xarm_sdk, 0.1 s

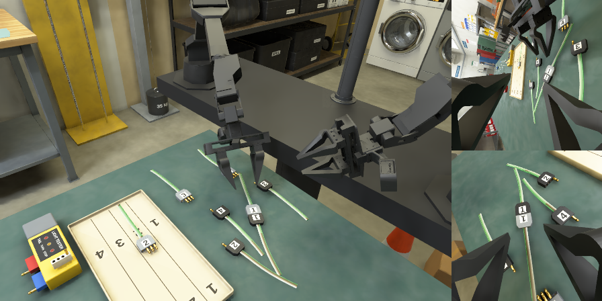R 392 73 54, 27 59 -76, 87 -49 -6, 48. L 332 180 134, 71 -57 -41, -39 17 -91, 46. Camera 790 403 518, -57 -57 -59, -71 70 2
right.set_servo_cartesian([391.6, 73.3, 54.0, -175.1, -40.2, 57.6])
right.set_gripper_position(623)
left.set_servo_cartesian([331.7, 179.5, 134.2, -114.5, -5.9, -126.2])
left.set_gripper_position(596)

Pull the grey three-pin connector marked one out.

right.set_servo_cartesian([392.7, 74.7, 48.0, -175.1, -40.1, 57.5])
left.set_servo_cartesian([333.7, 176.6, 130.0, -114.3, -5.7, -126.5])
left.set_gripper_position(594)
